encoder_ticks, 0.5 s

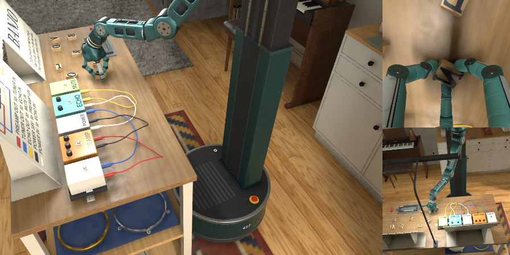R joints 43 29 57 5 -48 163, 451 -360 839, -6 -7 -100, -87 50 2, 33, tips 0 -23 151, 21 12 152, -23 14 152. Torso joints 762. Base. Camera 675 926 1668, -35 -65 -68, -89 46 1
2533,2379,2702,2105,1503,3906,33,0,-23,151,21,12,152,-23,14,152,762,0,0,2048

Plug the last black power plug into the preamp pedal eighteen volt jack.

2535,2379,2697,2109,1507,3904,19,0,-23,151,19,12,151,-22,13,151,762,0,0,2048
